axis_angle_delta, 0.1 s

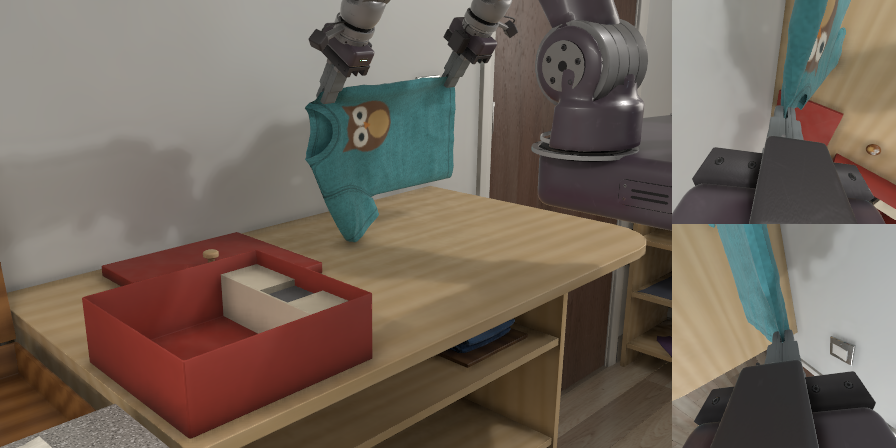R 605 -179 306, 55 0 -84, 84 -1 55, 4. L 606 157 304, 54 -1 -84, -84 0 -54, 4. Base. Camera -439 1037 456, 73 -62 -28, -65 -76 -2

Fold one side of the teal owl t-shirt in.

right position: -2.2 -0.1 -1.6; rotation: 0.25 0.73 -0.64 0.1; gripper: 0.1
left position: -2.1 0.0 -1.6; rotation: 0.49 0.60 0.64 0.1; gripper: 0.2
base: 0.0 0.0 0.0
